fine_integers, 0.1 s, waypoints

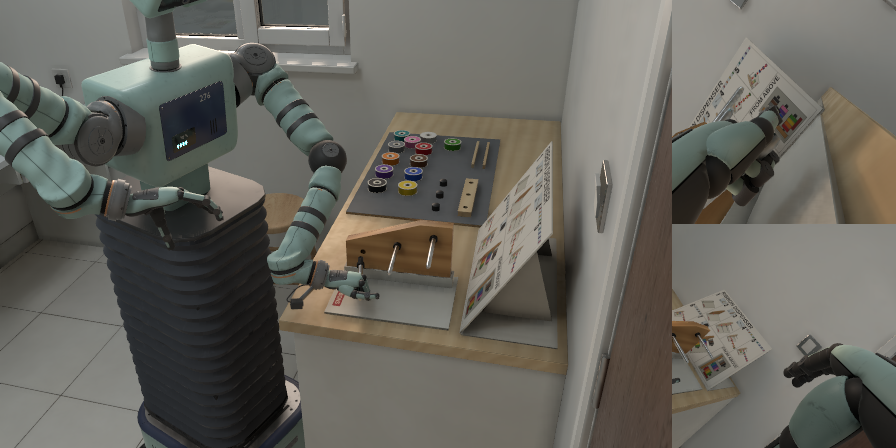R 397 -304 339, 35 36 -87, 61 61 50, 81, tips 13 -10 103, 18 89 104, 3 90 105. L 522 33 12, 47 31 -83, -74 -37 -56, 0, tips 45 -84 65, 19 -39 47, 4 -38 45. Base. Camera 1145 -892 875, -52 69 -51, 81 58 -5
39741,-30351,33932,10965,26391,7117,8060,1265,-1044,10327,1777,8905,10425,342,8966,10526,52231,3291,1186,-22118,13346,-3438,0,4514,-8380,6481,1887,-3903,4723,439,-3790,4466,0,0,0

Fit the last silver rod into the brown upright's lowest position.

39743,-30409,33915,10964,26390,7112,8060,1258,-1031,10331,1785,8896,10429,337,8961,10529,51666,4993,1327,-22111,13596,-3058,0,4654,-8370,6604,1913,-4012,4636,439,-3962,4398,-3,-8,-1
